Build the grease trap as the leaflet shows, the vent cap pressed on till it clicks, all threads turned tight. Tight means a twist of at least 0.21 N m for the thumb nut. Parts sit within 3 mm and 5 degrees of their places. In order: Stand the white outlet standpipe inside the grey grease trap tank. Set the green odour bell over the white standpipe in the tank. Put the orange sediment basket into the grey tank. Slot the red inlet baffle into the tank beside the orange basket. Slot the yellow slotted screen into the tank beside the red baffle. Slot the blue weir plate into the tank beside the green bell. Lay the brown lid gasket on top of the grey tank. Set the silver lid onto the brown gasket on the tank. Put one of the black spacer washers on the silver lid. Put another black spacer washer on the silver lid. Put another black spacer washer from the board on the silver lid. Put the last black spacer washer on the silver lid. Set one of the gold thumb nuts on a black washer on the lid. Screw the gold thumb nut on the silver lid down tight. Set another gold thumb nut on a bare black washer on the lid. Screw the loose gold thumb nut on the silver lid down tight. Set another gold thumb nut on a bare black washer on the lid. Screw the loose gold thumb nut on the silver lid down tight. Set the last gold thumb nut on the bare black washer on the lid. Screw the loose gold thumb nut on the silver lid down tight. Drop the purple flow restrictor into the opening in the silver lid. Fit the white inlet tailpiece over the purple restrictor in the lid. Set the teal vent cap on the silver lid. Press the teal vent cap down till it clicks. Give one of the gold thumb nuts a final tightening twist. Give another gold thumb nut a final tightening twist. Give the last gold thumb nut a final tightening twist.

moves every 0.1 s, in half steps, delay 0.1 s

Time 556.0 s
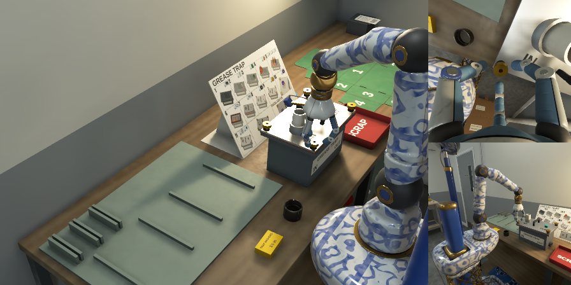C535 R574711548500600500570500572048t500468646i528516647m473515646e604609483

Rt500499500
R501504502t500505500i495497500m505498500
R502512503t500511500i490494500m510495500
R502518503i490494500m510494500
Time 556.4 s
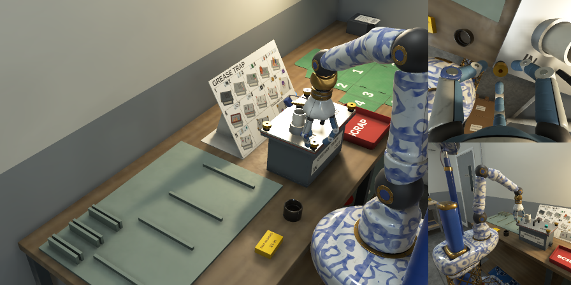C535 R574711548500600500570500571046t500468646i527515647m473515646e604609483

R501518502t500511500i489494500m510494500
R501512502t500502500i496498499m503498499
Rt500508496i488493493m512493493
R500504500500502500500t500517491i478487485m522487485
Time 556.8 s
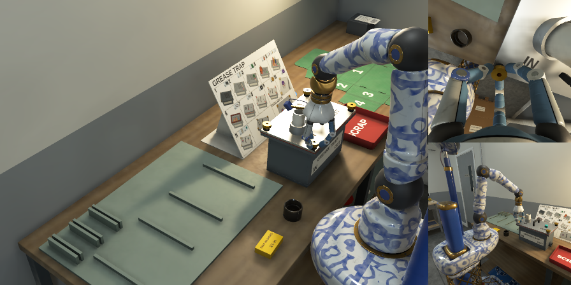C535 R575714548500600500570500571025t500479647i518510647m482510647e603609485

R500502500500504500500t500521488i474485481m527485481
R499500498500506500500i475485483m526485483
R500500500500506500500m525485483
R500500500500512500500
